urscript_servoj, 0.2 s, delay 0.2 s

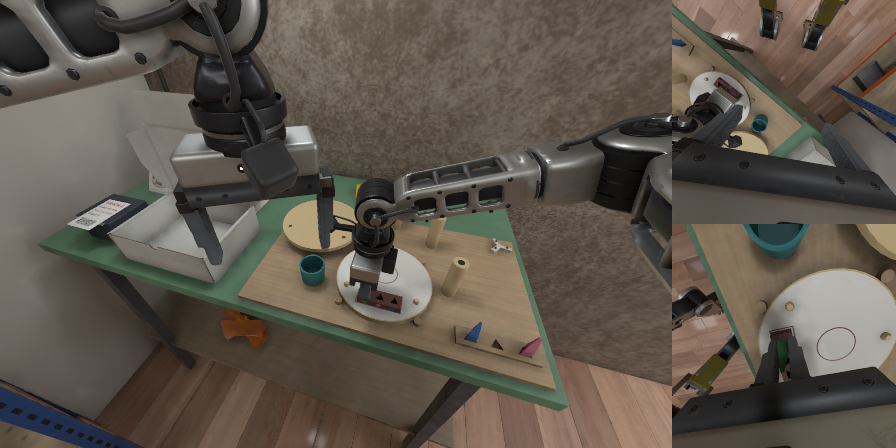R joints 92 38 -111 106 -94 71 8, 414 -143 54, 0 0 -100, 87 -49 0, 13. L joints 105 17 -80 106 -72 100 -89, 341 10 282, 0 0 -100, 0 100 0, 110. Torso joints 401. Base. Camera 123 -18 483, 75 -16 -64, -21 -98 0
servoj([1.6116, 0.6554, -1.9306, 1.8523, -1.6363, 1.2432, 0.1464]) # right
rq_move(224) # right
servoj([1.8368, 0.3050, -1.3886, 1.8475, -1.2503, 1.7458, -1.5477]) # left
rq_move(0) # left
set_torso([0.401])
set_base([0.000, 0.000, 0.0000])

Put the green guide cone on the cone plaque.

servoj([1.6113, 0.6571, -1.9311, 1.8535, -1.6380, 1.2422, 0.1378]) # right
rq_move(173) # right
set_base([0.000, 0.000, 0.0002])
